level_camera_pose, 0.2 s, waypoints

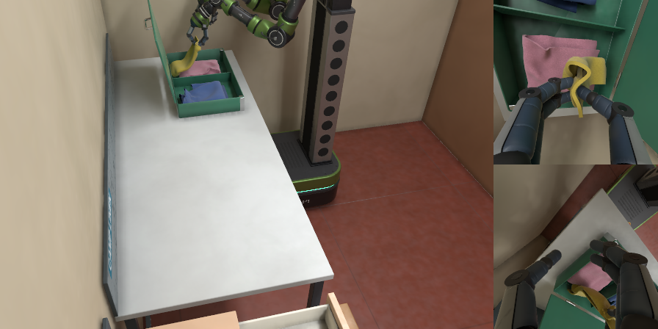R -204 961 2308, 0 100 0, 88 0 -47, 42, tips 0 -31 146, 12 29 147, -12 29 147. L -238 981 2075, -20 98 -5, -95 -20 -24, 1, tips 0 9 141, 12 -10 144, -12 -9 143. Base. Camera 1953, 0 65 76, 100 -1 0
R449740827500600500588500453042t500500500i500500500m500500500 L440745769480598495405480476001t500500500i500500500m500500500 B500500500

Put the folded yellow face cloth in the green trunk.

R449740827500600500588500453044t500499500 L442746769480598495405479476000t500479487i500519491m500517491 B500499500
